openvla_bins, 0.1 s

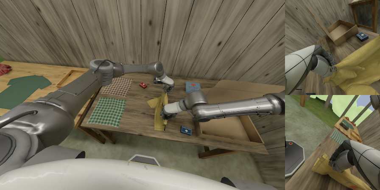R 160 151 625, 0 62 78, -99 -11 9, 0, tips 19 50 131, 20 64 135, 6 59 134, -11 57 131. L 192 -26 762, 0 62 79, -99 -11 9, 0, tips 18 -48 132, 25 -62 135, 6 -60 134, -11 -56 131. Base. Head 9 52. Camera 735, 0 -62 -79

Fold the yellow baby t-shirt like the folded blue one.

126 128 129 128 129 127 0 128 128 128 128 128 128 128 128 128 128 128 128 126 128 129 128 129 127 0 128 128 128 128 128 128 128 128 128 128 128 128 128 128 128 128 128
